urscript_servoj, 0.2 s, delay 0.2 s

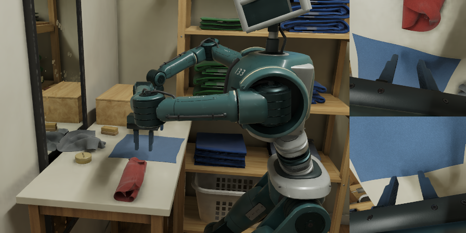R joints 108 59 -123 109 92 -72 -42, 428 -295 47, 0 -2 -100, 100 -2 0, 40. L joints 84 1 -92 80 -96 87 -13, 435 -74 45, 0 0 -100, 100 -3 0, 39. Torso joints 333. Base. Camera 191 1116 542, 11 -95 -30, -99 -12 2
servoj([1.8849, 1.0249, -2.1382, 1.9039, 1.6134, -1.2549, -0.7262]) # right
rq_move(162) # right
servoj([1.4582, 0.0222, -1.6062, 1.3961, -1.6753, 1.5149, -0.2221]) # left
rq_move(164) # left
set_torso([0.333])
set_base([0.000, 0.000, 0.0000])

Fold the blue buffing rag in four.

servoj([1.8260, 1.0060, -2.1477, 1.8800, 1.5770, -1.2036, -0.7091]) # right
servoj([1.4216, 0.0231, -1.6304, 1.3759, -1.7034, 1.4731, -0.2379]) # left
